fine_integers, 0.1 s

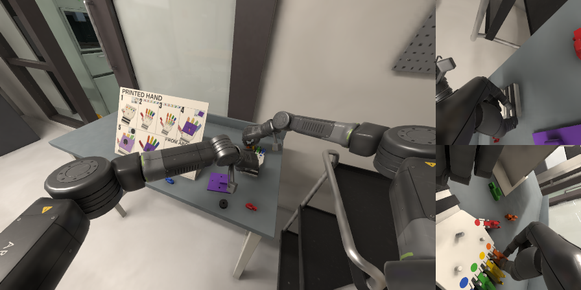R 652 -316 29, 38 -14 -92, 43 90 4, 0, tips 15 38 124, 16 55 126, 6 44 68, -10 41 61, -21 40 55. L 508 -233 26, 48 -7 -87, 12 99 -1, 5, tips 15 -32 125, 15 -62 125, 6 -44 74, -10 -40 66, -21 -40 60. Base. Head -14 32. Camera 142 -24 471, 76 -20 -62, -24 -97 3
65242,-31643,2887,6124,26619,-767,0,1537,3754,12406,1631,5474,12568,623,4439,6758,-974,4107,6056,-2120,4012,5468,50815,-23286,2635,1618,26316,-508,522,1478,-3240,12463,1536,-6151,12538,625,-4374,7444,-991,-4025,6616,-2146,-3953,5991,0,0,0,-2402,5513

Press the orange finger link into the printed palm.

65272,-31619,2528,6125,26630,-764,0,1666,4261,12251,1645,4918,12469,621,4458,6697,-986,4101,6068,-2156,4012,5477,50819,-23156,2179,1636,26366,-389,541,1557,-3247,12501,1534,-6310,12583,620,-4326,7397,-994,-4026,6623,-2124,-3953,5997,-18,0,-1,-2398,5511
